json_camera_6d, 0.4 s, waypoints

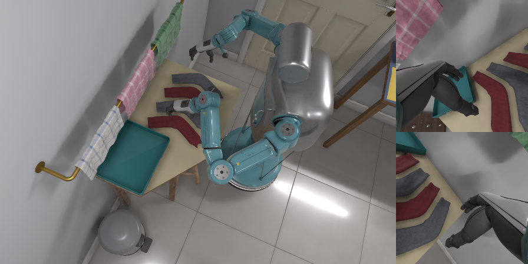R 19 -376 1549, -9 40 91, -99 -16 -3, 83, tips 15 -2 124, 21 95 126, 4 96 125. L -75 -81 1353, -10 40 91, 98 19 2, 83, tips 15 2 124, 21 -95 126, 4 -96 125. Base. Camera 2213, 10 -40 -91
{"right": {"position": [0.019, -0.376, 1.549], "rotation": [-0.129, 0.905, -0.406, -0.987, -0.156, -0.033], "gripper": 0.083, "thumb": [0.015, -0.002, 0.124], "index": [0.021, 0.095, 0.126], "middle": [0.004, 0.096, 0.125]}, "left": {"position": [-0.075, -0.081, 1.353], "rotation": [0.171, -0.897, 0.408, 0.981, 0.195, 0.018], "gripper": 0.083, "thumb": [0.015, 0.002, 0.124], "index": [0.021, -0.095, 0.126], "middle": [0.004, -0.096, 0.125]}, "base": [0.000, 0.000, 0.000]}

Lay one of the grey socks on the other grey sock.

{"right": {"position": [-0.028, -0.327, 1.531], "rotation": [-0.100, 0.909, -0.405, -0.990, -0.131, -0.049], "gripper": 0.049, "thumb": [0.015, 0.017, 0.124], "index": [0.021, 0.077, 0.126], "middle": [0.004, 0.077, 0.125]}, "left": {"position": [-0.051, -0.083, 1.380], "rotation": [0.270, -0.872, 0.409, 0.958, 0.286, -0.022], "gripper": 0.049, "thumb": [0.015, -0.016, 0.124], "index": [0.021, -0.077, 0.126], "middle": [0.004, -0.077, 0.125]}, "base": [0.000, 0.000, 0.000]}
